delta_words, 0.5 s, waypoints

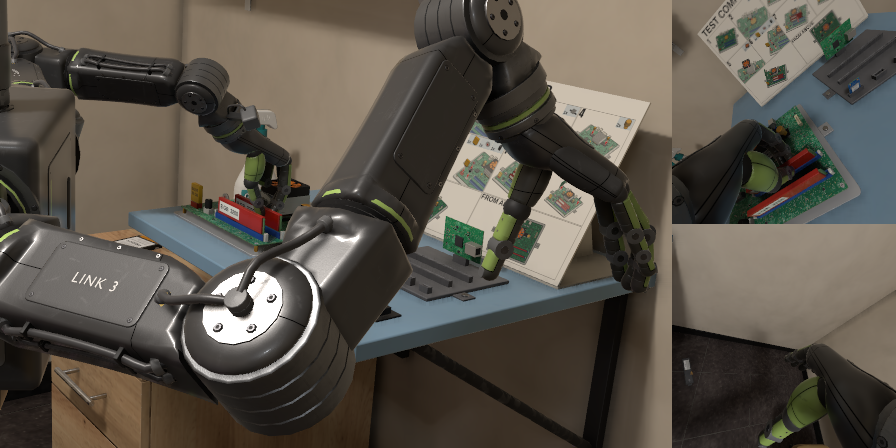R 207 259 788, 0 100 0, 99 0 13, 96, tips 15 -12 123, 21 106 124, 4 106 125, -13 107 122, -28 104 102. L -78 422 1478, 2 100 3, -80 4 -60, 1, tips 15 -39 124, 23 -55 125, 8 -55 125, -10 -42 56, -22 -42 51. Base. Camera 1253, 2 28 96, 100 -7 0

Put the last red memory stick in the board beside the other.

R left 1 tipaway 0 L left 1 down 8 near 1 tipaway 0 close 1t503472487i497512494m498513493r500500500l501501501 B500500500
